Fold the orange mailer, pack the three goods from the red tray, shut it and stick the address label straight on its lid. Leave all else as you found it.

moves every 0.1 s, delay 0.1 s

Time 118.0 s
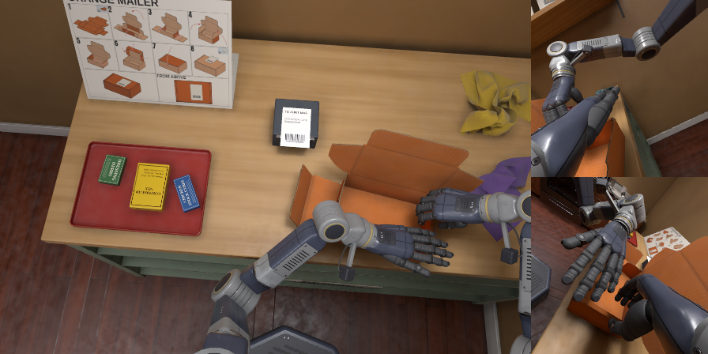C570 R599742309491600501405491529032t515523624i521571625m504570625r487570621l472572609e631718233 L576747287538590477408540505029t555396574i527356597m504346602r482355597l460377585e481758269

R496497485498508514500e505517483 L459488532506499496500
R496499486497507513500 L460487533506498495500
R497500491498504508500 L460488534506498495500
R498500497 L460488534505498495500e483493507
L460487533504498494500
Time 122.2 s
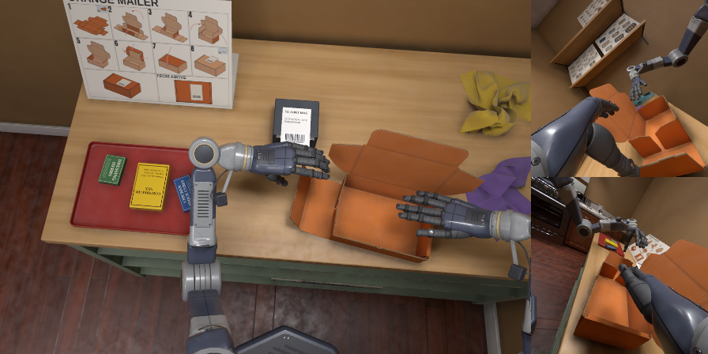C570 R596740303470595499413473541028t556604575i527643597m505650606r482644597l461623585e633727225 L522728332566575495426567506096t515512623i521394624m505394625r487393622l472396602e462749276

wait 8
Rm500499500
Rm500503496
hold
hold
hold
hold
hold
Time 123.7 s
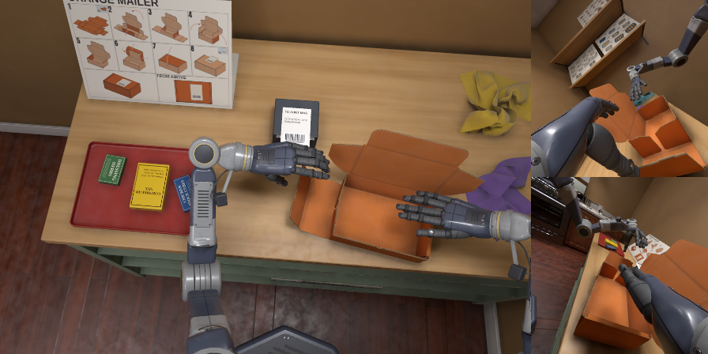C570 R596740303470595499413473541028t556604575i527643597m505650606r482644597l461623585e633727225 L522728332566575495426567506096t515512623i521394624m505394625r487393622l472396602e462749276

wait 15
R499519500500500502500 L500516499
R497539502500499503500 L501532499
R497546503499499504500 L502537499
R498544502500500503500e491515499 L503536499e501509489
R498533501500500502500e494510499 L507534498500502500500e502507492
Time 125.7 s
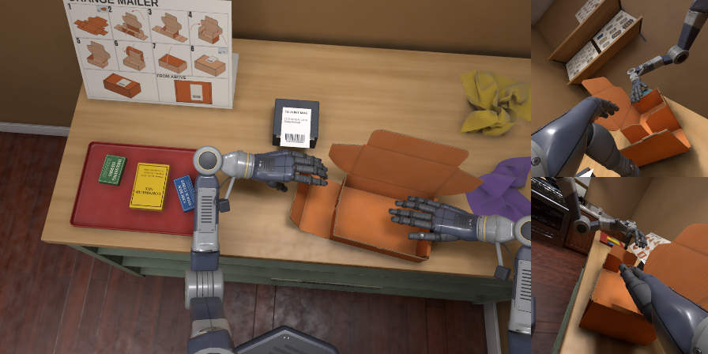C570 R595756304465594498414469540028t556604575i527643597m505650606r482644597l461623585e630733224 L522742332567574495426567505096t515512623i521394624m505394625r487393622l472396602e463753272

R499520499 L511530497500503500500e505506495
R499514499 L515524496500503500500
R500512499 L518517496500503500500
R500510498t499501500l499501499 L520509495500503500500
L522503496500503500500
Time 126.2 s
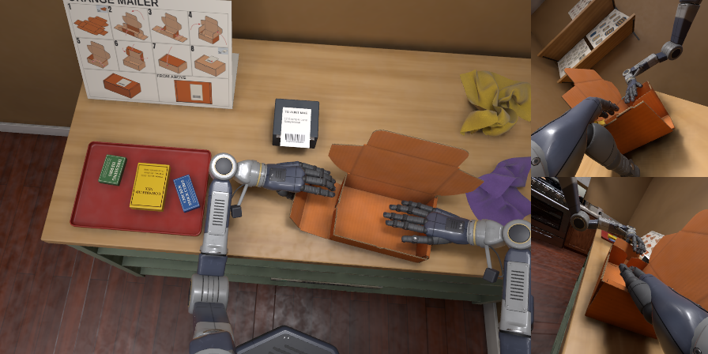C570 R594764304464593498415467540028t556604574i527643597m505650606r482644597l460623585e628737223 L530755330566574491426567509096t515512623i521394624m505394625r487393622l472396602e466756269

Rl499501498 L522499497500503500500
Rl500499500 L520496497500503500500
Rt498500501 L514487497500502498500
L509480497500500496500
Rt497501501 L509478497500500496500t500498501
